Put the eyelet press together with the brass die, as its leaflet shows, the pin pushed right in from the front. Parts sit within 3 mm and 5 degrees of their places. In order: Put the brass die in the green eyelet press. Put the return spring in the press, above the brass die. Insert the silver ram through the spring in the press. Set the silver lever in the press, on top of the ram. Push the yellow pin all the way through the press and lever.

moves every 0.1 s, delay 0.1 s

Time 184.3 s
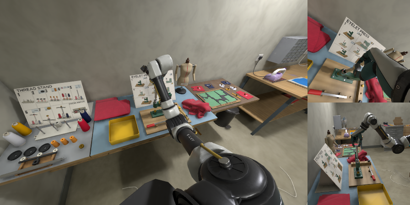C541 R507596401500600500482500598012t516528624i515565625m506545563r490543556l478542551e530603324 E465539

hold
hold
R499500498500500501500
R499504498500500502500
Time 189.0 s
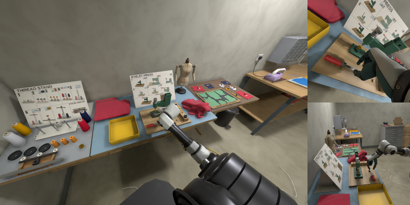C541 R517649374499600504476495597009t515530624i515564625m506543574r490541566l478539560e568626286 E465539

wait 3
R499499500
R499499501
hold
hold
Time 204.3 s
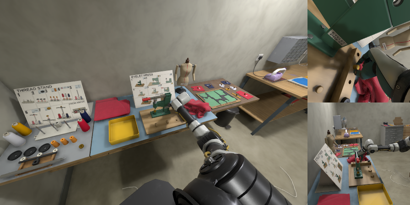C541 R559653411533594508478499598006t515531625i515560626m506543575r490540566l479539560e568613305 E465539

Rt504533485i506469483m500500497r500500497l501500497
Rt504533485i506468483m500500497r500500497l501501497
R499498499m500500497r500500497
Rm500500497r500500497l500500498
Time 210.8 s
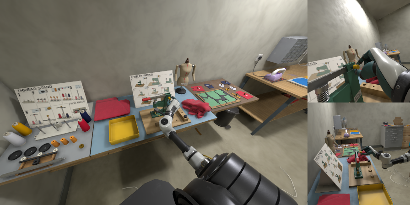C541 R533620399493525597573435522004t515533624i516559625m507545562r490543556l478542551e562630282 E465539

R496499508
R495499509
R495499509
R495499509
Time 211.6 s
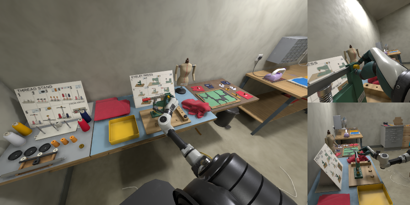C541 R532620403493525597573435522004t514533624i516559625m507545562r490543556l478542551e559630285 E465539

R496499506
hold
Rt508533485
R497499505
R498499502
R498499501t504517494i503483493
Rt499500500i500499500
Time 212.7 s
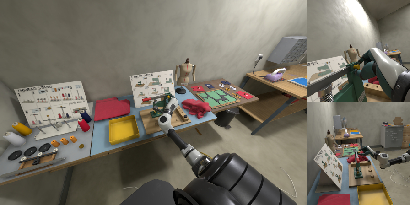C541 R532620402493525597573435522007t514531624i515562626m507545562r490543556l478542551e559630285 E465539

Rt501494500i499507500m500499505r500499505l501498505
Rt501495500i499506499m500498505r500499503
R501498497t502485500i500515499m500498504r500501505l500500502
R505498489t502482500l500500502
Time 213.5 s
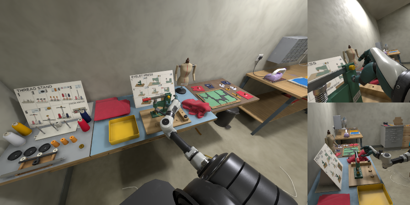C541 R536619396493525596573435523037t516510624i515581625m506543573r490541564l478539557e566629279 E465539

R511497478r500499501l501500502
hold
R500498497
hold
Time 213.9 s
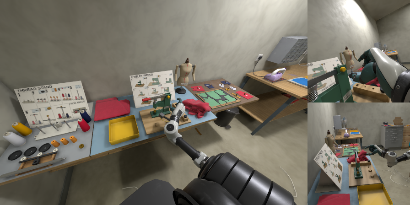C541 R540619387493525596573435522033t515514624i515579626m506543574r490540566l479539560e574627274 E465539

hold
hold
hold
hold
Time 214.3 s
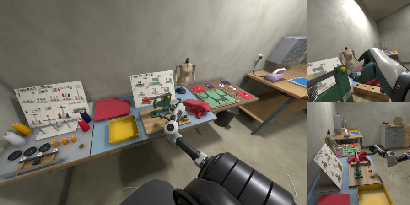C541 R540619387493525596573435522033t515514624i515579626m506543574r490540566l479539560e574627274 E465539

hold
hold
hold
hold
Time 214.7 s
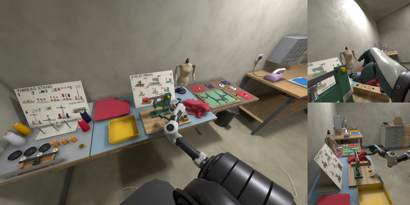C541 R540619387493525596573435522033t515514624i515579626m506543574r490540566l479539560e574627274 E465539

hold
hold
hold
hold
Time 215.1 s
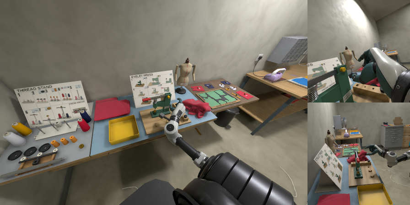C541 R540619387493525596573435522033t515514624i515579626m506543574r490540566l479539560e574627274 E465539

done
